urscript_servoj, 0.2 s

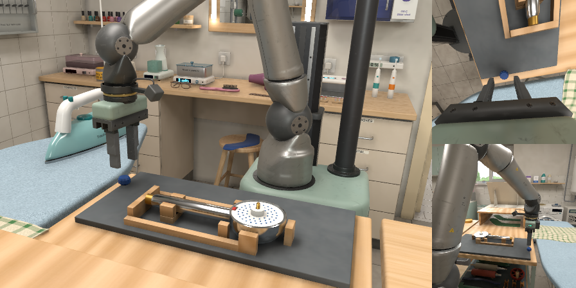R joints 51 12 12 112 -2 56 -120, 373 -277 951, 0 1 -100, 99 -13 0, 43. Torso joints 428. Camera 1005 137 1240, -89 -31 -33, -33 94 2
servoj([0.8834, 0.2050, 0.2094, 1.9583, -0.0430, 0.9847, -2.0946])
rq_move(155)
set_torso([0.428])

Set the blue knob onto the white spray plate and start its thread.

servoj([0.8871, 0.2050, 0.2082, 1.9644, -0.0470, 0.9723, -2.1140])
